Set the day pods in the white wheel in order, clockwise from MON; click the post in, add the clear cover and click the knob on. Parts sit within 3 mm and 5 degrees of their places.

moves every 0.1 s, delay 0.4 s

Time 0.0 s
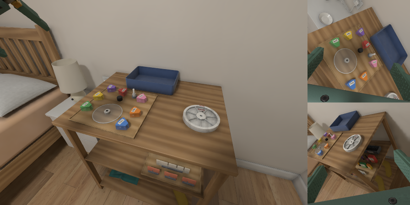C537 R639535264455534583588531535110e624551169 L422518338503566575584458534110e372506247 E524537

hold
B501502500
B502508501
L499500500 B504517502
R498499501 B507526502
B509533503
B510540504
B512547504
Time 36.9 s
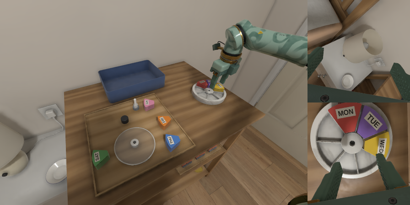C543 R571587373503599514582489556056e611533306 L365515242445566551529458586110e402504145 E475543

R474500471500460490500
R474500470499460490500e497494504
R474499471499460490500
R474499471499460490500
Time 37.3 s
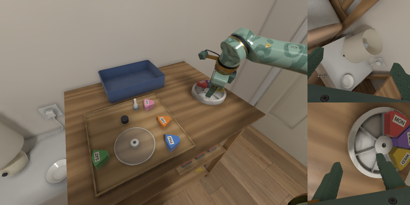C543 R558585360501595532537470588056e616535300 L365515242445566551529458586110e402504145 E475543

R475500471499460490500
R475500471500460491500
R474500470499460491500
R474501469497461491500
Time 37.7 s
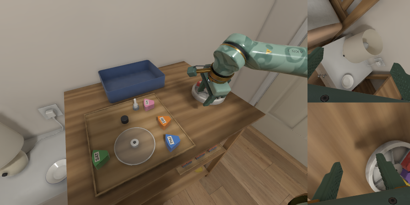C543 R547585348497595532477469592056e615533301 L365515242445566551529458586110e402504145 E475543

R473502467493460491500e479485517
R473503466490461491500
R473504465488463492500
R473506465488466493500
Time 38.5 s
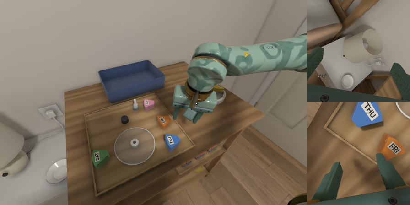C543 R524587321495599512401494512056e599525314 L365516242445566551529458586110e402504145 E475543

hold
R500501499500499500500
hold
hold
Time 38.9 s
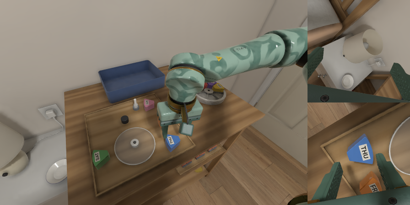C543 R516591310500600501403500477056e587524321 L365516242445566551529458586110e402504145 E475543

R500507500
R501515499
R501516499
R501513499
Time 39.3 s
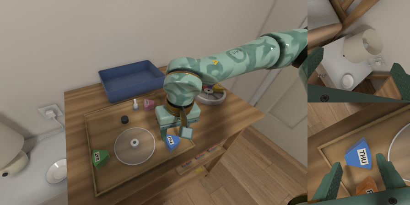C543 R515593310500600500403500474056e586525321 L365516242445566551529458586110e402504145 E475543

R500508499
hold
hold
hold
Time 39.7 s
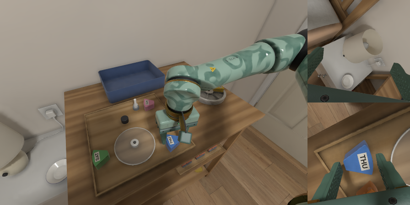C543 R515598309500600500403500474056e585527322 L365516242445566551529458586110e402504145 E475543

R500499500500500501488
hold
hold
hold
R501494500500502500500
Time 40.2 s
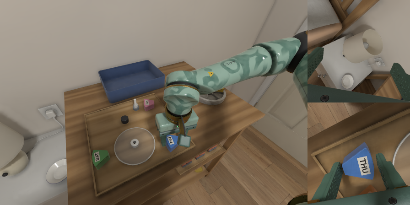C543 R515600309500600500403500474056e585528322 L365516242445566551529458586110e402504145 E475543

R501485500500504500500
R505478505502511501500
R513475514504524503500
R519478522507534505500
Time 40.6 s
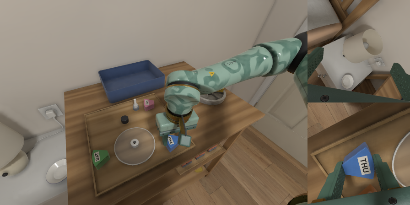C543 R515600309499600500403499474045e585528322 L365516242445566551529458586110e402504145 E475543

R522485526509539507500
R523490527509541508500
R523493526508541509500
R522495525507541509500
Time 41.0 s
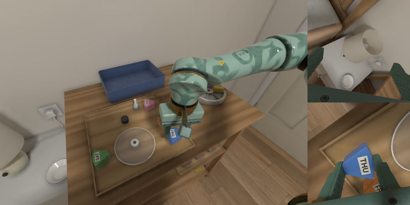C543 R518591312497600503400497493045e591526319 L365516242445566551529458586110e402504145 E475543

R521496524505542509500
R521497523503542509500
R521498521500541509500
R521499520499542510500
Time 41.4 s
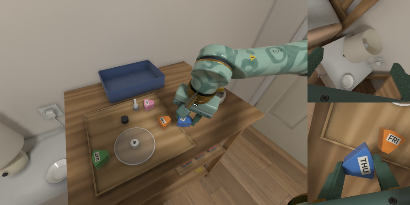C543 R527586324492598519414483549045e604529311 L365516242445566551529458586110e402504145 E475543

R521499520499542510500
R520499520499541510500
R520500520499541510500
R520500520500542510500
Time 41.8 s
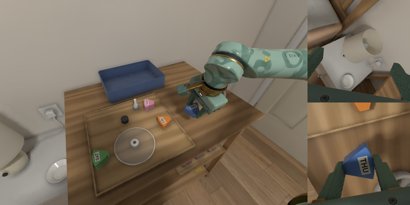C543 R536585333493596528461472588045e612533305 L365516242445566551529458586110e402504145 E475543

R520499519500542511500
R520499520500541511500
R521500520500541511500
R521500520499541510500e503499498
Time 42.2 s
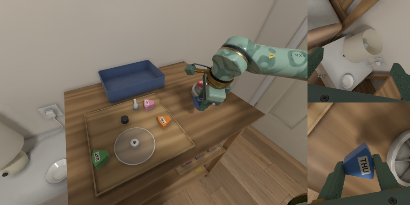C543 R545585342496595529524472593045e616535301 L365516242445566551529458586110e402504145 E475543

R521500520497541510500e501498499
R521500520494541510500e498498503
R523501520491541509500e495498506
R523501520489540507500e492498509
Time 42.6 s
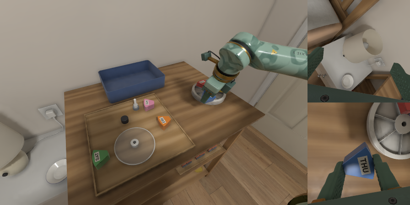C543 R554585351499595531578482560045e618537298 L365516242445566551529458586110e402504145 E475543

R523502520487540506500e489497513
R523503520488536505500e488497513
R521504520491531503500
R517504516494524501500
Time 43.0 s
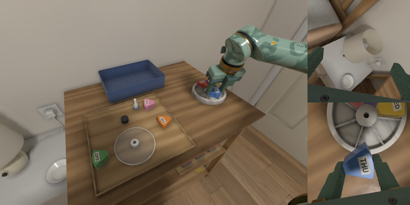C543 R564585359501598522600498505045e617535299 L366515242445566551529458586110e402504145 E475543

R513506511496517500500
R508505507499509500500
R503502503500504500500
hold
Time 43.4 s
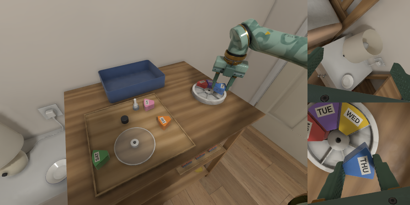C543 R573587368500600504588502453045e612535304 L365515242445566551529458586110e402504145 E475543

hold
hold
R500501500
R500503500500499499500
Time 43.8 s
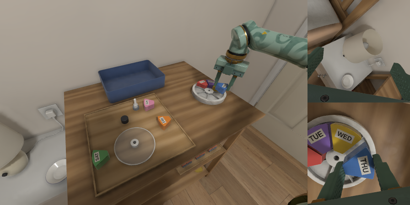C543 R577589372500600501579500438045e610535307 L365515242445566551529458586110e402504145 E475543

R500505499
R500505499
R500505499500499500500
R500505500
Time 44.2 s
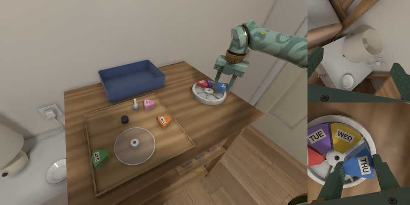C543 R577589372500600501579500438045e610535307 L365515242445566551529458586110e402504145 E475543

R500506500
R500505500
R500505499
R500505499
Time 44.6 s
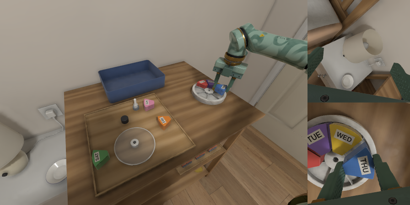C543 R577591372501600501580499439045e610536307 L365515242445566551529458586110e402504145 E475543

R500505500
R500505500
R500505500
R500505499
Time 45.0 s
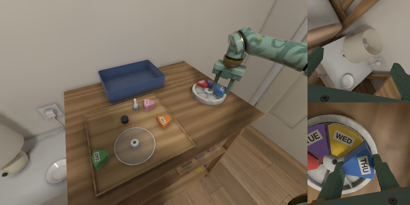C543 R577594372501600500580499440045e610536307 L365515242445566551529458586110e402504145 E475543

R500504499
hold
hold
R500500500500500500511
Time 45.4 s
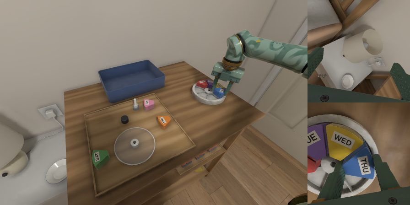C543 R577596372501600500580499440045e610537307 L365515242445566551529458586110e402504145 E475543

hold
hold
hold
R500497499
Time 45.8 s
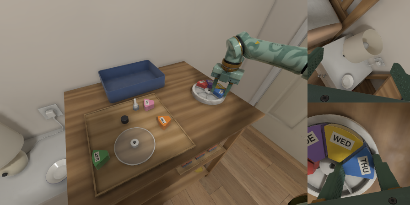C543 R577597372501600501580499440045e610537307 L365515242445566551529458586110e402504145 E475543

R500488499
R496479497502498500500
R480477490510492499500
R463481481518485498500
R452487474521480497500
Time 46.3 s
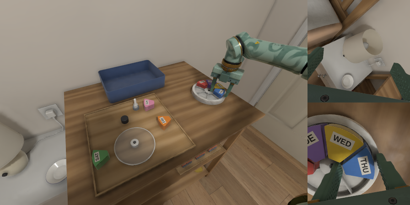C543 R577597372501600501580499440056e610537307 L365515242445566551529458586110e402504145 E475543

R446492470519476497500
R444496468511473497500e496496505
R445499466502471496500
R443500465499470496500
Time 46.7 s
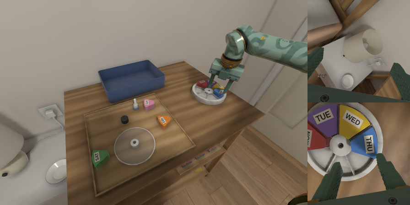C543 R568589368502599515586506450056e613536303 L365515242445566551529458586110e402504145 E475543

R444502464498471496500
R445503464497472497500
R447504466497475498500
R453506471499480499500e467495521
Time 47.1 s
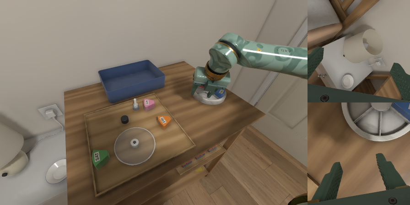C543 R545586354497595532599507488056e612535305 L366515242445566551529458586110e402504145 E475543

R462508476501485499500
R476509484501491499500
R486509491501495499500
R494506496
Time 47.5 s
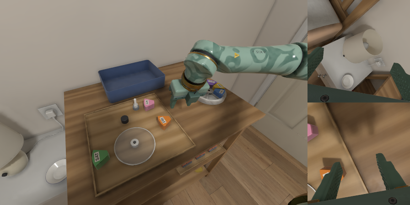C543 R522587339490596527596502527056e599533315 L366515242445566551529458586110e402504145 E475543

hold
hold
hold
R500507501500499501500
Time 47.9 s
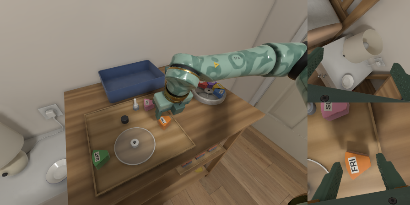C543 R510591332488595527591499542056e589533321 L365515242445566551529458586110e402504145 E475543

R500514501501499502500
R501516501
R501513500
R500507499
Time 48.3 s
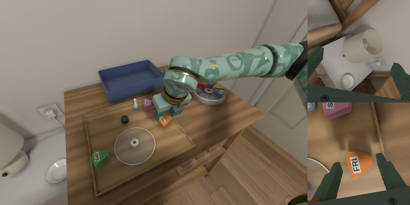C543 R509592332487595527591500543056e588533321 L365515242445566551529458586110e402504145 E475543

R500502499
hold
hold
R500500500500500500488
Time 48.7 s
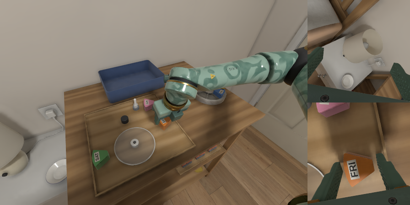C543 R509599332486595528590501543056e589537321 L365515242445566551529458586110e402504145 E475543

hold
hold
R500499500500500500497
hold
R500500500500500500496
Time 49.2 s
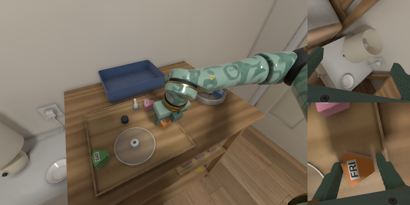C543 R509599332486595528590501543045e589537321 L365515242445566551529458586110e402504145 E475543

R501495500500500500508
R501485500500499500500
R508477504500495499500
R521473513500489497500
R535476522501482493500
R546483529504477489500
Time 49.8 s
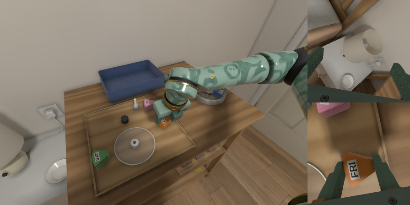C543 R509597332486595528590501543045e589537321 L365515242445566551529458586110e402504145 E475543

R551491532506474486500
R552495533506472485500
R553497533505470485500
R553499533504469486500
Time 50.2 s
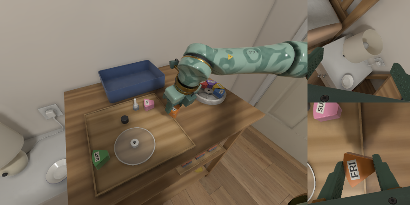C543 R520587339487596527579494560045e597532316 L365515242445566551529458586110e402504145 E475543

R549502531498470493500
R545503527489472503500
R539503522484475511500
R531502518485481514500
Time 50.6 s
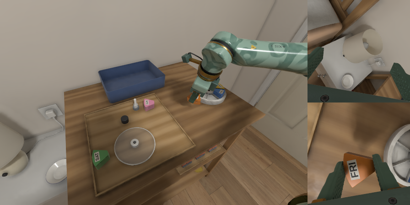C543 R543585353495595530545475586045e610532307 L365515242445566551529458586110e402504145 E475543

R523502514490486512500e497498504
R515504509495491507500e495497506
R509503505498495503500
R504502502
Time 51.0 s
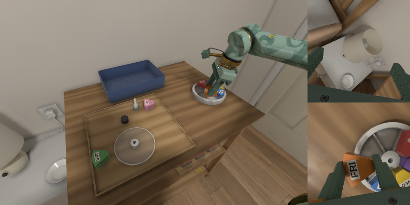C543 R561587364480598510509492599045e616534301 L365515242445566551529458586110e402504145 E475543

hold
hold
hold
hold
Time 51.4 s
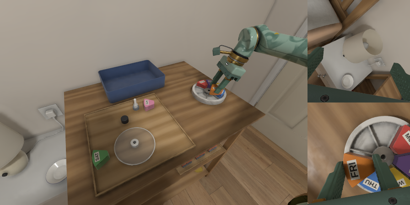C543 R567588367470595499498500600045e614534302 L365515242445566551529458586110e402504145 E475543

hold
R500502499
R500504499501500500500
R500505499
R500505499
R500505499
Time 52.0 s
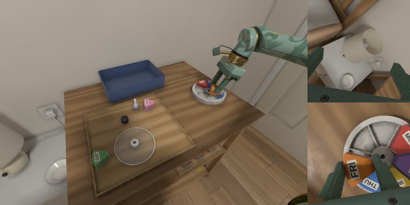C543 R567588368470596499498500600045e614534302 L365515242445566551529458586110e402504145 E475543

R500505500
R500506500
R500506500
R501505499
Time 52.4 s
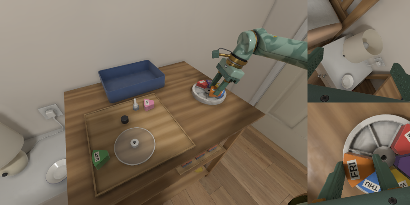C543 R567591367470596500498500600045e614535302 L365515242445566551529458586110e402504145 E475543

R501505499
R500505500
R500505500
R500505500
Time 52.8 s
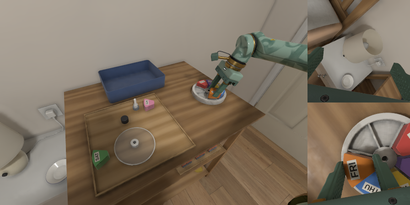C543 R567593367470596500498500600045e614535302 L365515242445566551529458586110e402504145 E475543

R500505499
hold
hold
R500500500
